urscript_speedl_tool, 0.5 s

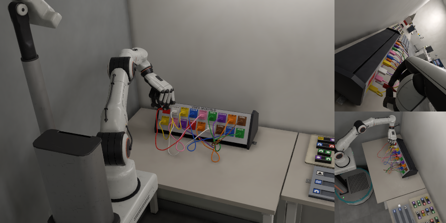R -100 1028 1818, -12 96 -26, 92 1 -39, 0, tips 25 52 155, 26 78 157, 9 65 86, -15 62 78, -32 61 70. Base. Camera 1178, -3 50 87, 100 7 0

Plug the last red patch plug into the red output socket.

speedl(in_tool([0.003, 0.000, 0.002, 0.00, 0.00, 0.00]), a=5)
rq_move(255)
set_thumb([0.000, -0.002, 0.001])
set_index([0.000, 0.002, 0.001])
set_middle([0.000, -0.001, 0.006])
set_ring([0.001, -0.003, 0.003])
set_little([0.000, -0.002, 0.002])
set_base([0.000, 0.000, 0.000])
